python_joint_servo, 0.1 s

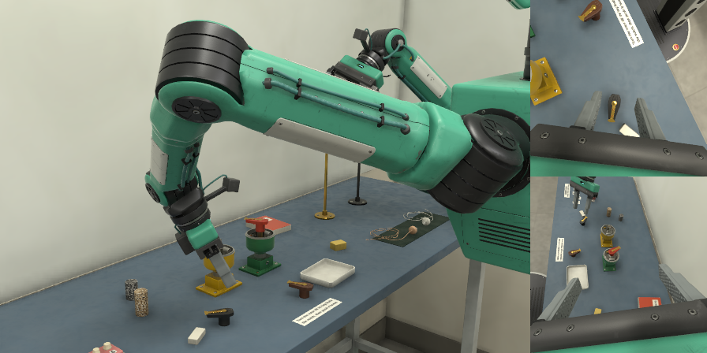R joints 68 43 -38 115 -84 80 -32, 550 -115 368, 24 73 -65, 94 -1 33, 110. L joints -52 127 26 107 -44 58 -107, 483 326 104, -26 -37 -89, -82 57 0, 48. Torso joints 607. Camera -238 1066 567, 62 -74 -26, -76 -65 0
right.servo_j([1.191, 0.758, -0.667, 2.008, -1.471, 1.391, -0.554])
right.gripper.move(0.110)
left.servo_j([-0.913, 2.209, 0.453, 1.864, -0.763, 1.011, -1.862])
left.gripper.move(0.048)
torso.move(0.607)

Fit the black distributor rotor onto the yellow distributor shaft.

right.servo_j([1.210, 0.752, -0.665, 1.999, -1.463, 1.402, -0.548])
left.servo_j([-0.906, 2.209, 0.450, 1.865, -0.759, 1.014, -1.864])
torso.move(0.599)
